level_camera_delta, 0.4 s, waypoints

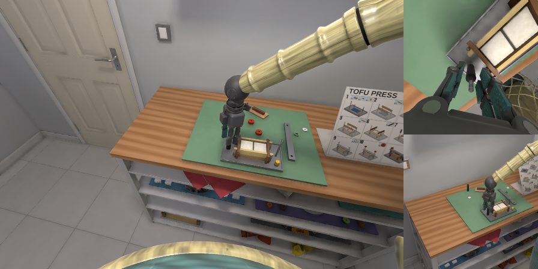R 119 546 544, 0 100 0, 29 0 -96, 35. Base. Camera 640, 0 70 72, 100 0 0

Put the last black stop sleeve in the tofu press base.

R502442510 B500500500
